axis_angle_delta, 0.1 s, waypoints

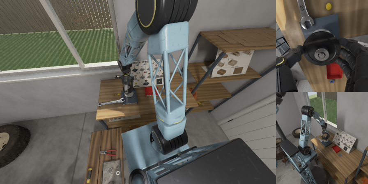R 575 83 169, 0 0 -100, 90 -44 0, 95, tips 0 -60 176, 30 50 178, 0 58 178, -30 50 178. Camera 12 179 854, 57 -20 -80, -33 -94 0

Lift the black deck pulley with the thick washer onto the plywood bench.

position: 0.0 0.1 2.3; rotation: -0.45 -0.17 0.88 0.7; gripper: 8.1; thumb: 0.0 2.7 -0.2; index: 0.0 -1.7 -0.2; middle: 0.0 -1.8 -0.1; ring: 0.0 -1.6 -0.2
